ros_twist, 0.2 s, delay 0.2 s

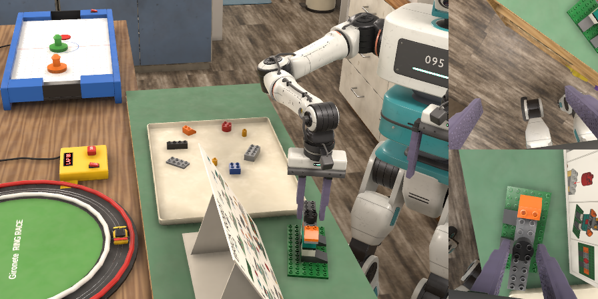R 524 -98 117, 0 0 -100, 54 -84 0, 41. L 414 151 253, 0 0 -100, 0 -100 0, 128. Base. Camera 1664 483 1042, -69 -51 -51, -60 80 2

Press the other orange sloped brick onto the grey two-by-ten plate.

right_twist: {linear: {x: -0.074, y: -0.183, z: 0.039}, angular: {x: 0.00, y: -0.01, z: -0.20}}
right_gripper: {position: 0.046}
left_twist: {linear: {x: 0.000, y: 0.000, z: 0.000}, angular: {x: 0.00, y: 0.00, z: 0.00}}
left_gripper: {position: 0.128}
cmd_vel: {linear: {x: 0.000, y: 0.000}, angular: {z: 0.00}}
